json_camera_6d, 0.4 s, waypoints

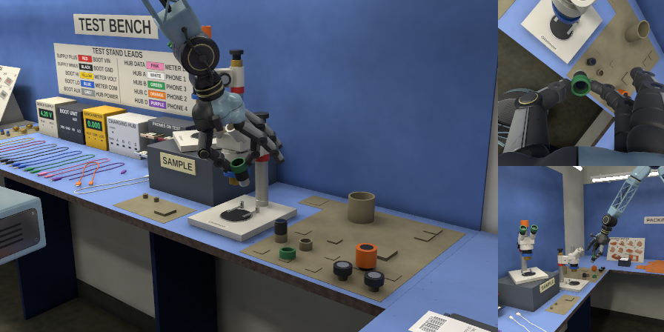R -27 -13 1349, 29 79 55, 96 -26 -13, 30, tips 0 -28 175, 30 95 176, 0 25 177, -30 95 176. Base. Camera 599, -2 -96 -29
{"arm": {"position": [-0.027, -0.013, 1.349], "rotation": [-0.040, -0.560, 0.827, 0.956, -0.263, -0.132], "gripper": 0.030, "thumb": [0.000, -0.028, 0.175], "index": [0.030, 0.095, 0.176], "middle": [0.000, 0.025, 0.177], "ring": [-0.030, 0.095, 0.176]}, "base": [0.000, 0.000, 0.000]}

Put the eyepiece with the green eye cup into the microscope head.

{"arm": {"position": [-0.102, -0.087, 1.364], "rotation": [-0.091, -0.688, 0.720, 0.909, -0.352, -0.221], "gripper": 0.016, "thumb": [0.000, -0.005, 0.166], "index": [0.030, 0.095, 0.176], "middle": [0.000, -0.009, 0.162], "ring": [-0.030, 0.095, 0.175]}, "base": [0.000, 0.000, 0.000]}
